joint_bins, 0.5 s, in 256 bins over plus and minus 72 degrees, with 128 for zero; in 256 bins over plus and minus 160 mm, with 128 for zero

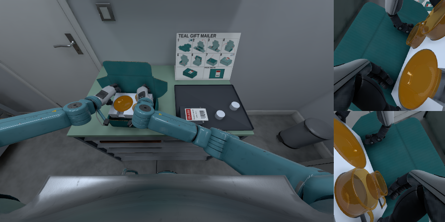R joints 41 -6 -70 88 -29 -81 45, 502 92 137, 54 -22 -81, 82 38 43, 52, tips 15 13 124, 21 80 126, 4 81 125. L joints 52 68 -80 119 -14 -40 70, 512 277 132, 55 12 -83, -77 44 -45, 52, tips 15 -13 124, 21 -80 125, 4 -80 125. Torso joints 379. Base. Head 0 56. Camera 116 0 583, 56 0 -83, 0 -100 0

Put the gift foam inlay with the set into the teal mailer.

135 127 117 118 133 125 132 99 128 128 128 128 128 128 128 128 128 115 123 133 116 109 138 150 98 128 128 128 128 128 128 128 128 128 128 128 128 128 128 128
